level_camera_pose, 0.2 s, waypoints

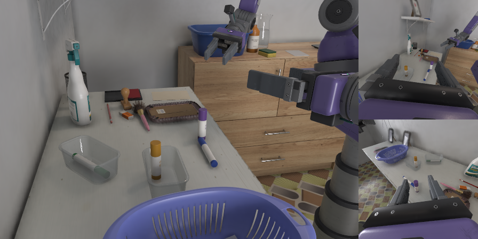R 116 236 970, -48 37 -79, -87 -11 48, 50. L 161 157 503, -58 7 81, 81 12 57, 94. Camera 463, 1 42 91, 100 -1 0
R529559493452537421413489548050 L540539376442507581581512557094

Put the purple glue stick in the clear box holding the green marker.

R527569485451559436419496558050
